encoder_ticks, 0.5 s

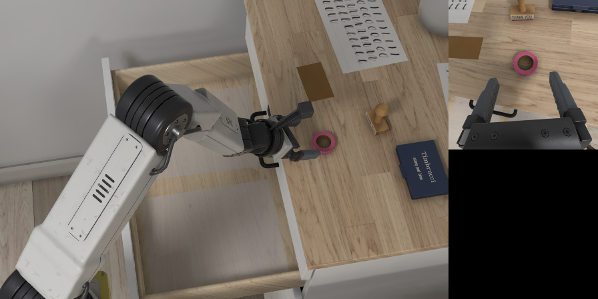R joints 51 46 109 -141 32 -20, 411 -471 320, 20 -77 -60, -96 -27 2, 68. Camera -201 -191 1517, 45 -9 -89, -17 -98 1
2629,2575,3289,439,2409,1816,68

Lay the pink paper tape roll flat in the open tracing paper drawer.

2639,2582,3278,421,2403,1840,68
